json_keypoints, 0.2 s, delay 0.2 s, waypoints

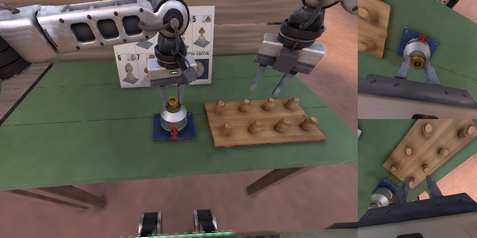R 405 -249 177, 0 0 -100, -50 -87 0, 45. L 419 1 133, 0 1 -100, -18 98 1, 34. Base. Head -3 52. Camera 115 -3 424, 62 -3 -78, -4 -100 0
{"right": {"points": [405.1, -248.2, 297.3, 421.7, -220.2, 177.3, 389.2, -276.9, 177.4]}, "left": {"points": [419.2, 0.5, 252.9, 413.8, 27.8, 133.1, 423.7, -25.5, 132.8]}, "base": [0.0, 0.0, 0.000], "head": [-0.045, 0.902]}

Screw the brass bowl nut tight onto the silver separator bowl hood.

{"right": {"points": [405.7, -247.6, 297.3, 421.9, -219.3, 177.3, 389.5, -276.1, 177.3]}, "left": {"points": [418.8, 0.4, 253.0, 433.1, 17.6, 133.0, 404.2, -17.2, 133.1]}, "base": [-0.2, 0.1, 0.000], "head": [-0.044, 0.900]}
